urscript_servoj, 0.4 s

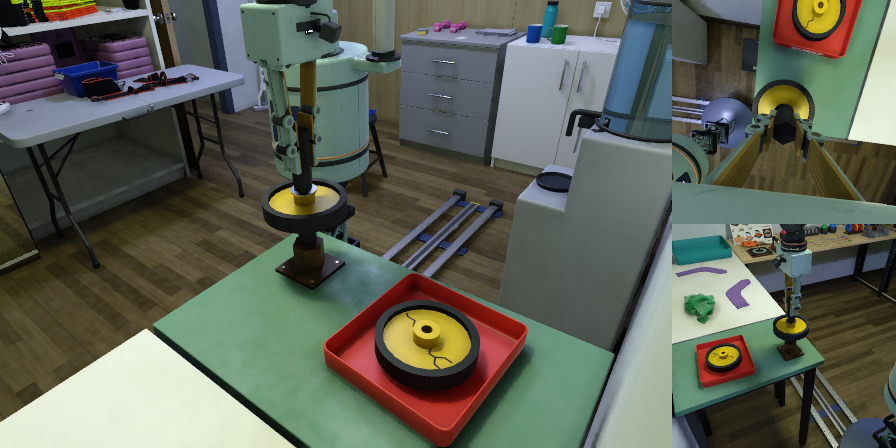R joints -40 31 132 -1 17 131, 456 355 244, 1 0 -100, 100 0 1, 30. Torso joints 256. Camera 979 869 553, -65 -55 -53, -62 78 -5
servoj([-0.6974, 0.5377, 2.3069, -0.0210, 0.2895, 2.2919])
rq_move(212)
set_torso([0.256])

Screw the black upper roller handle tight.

servoj([-0.6941, 0.5382, 2.3050, 0.0058, 0.2955, 2.4920])
rq_move(253)
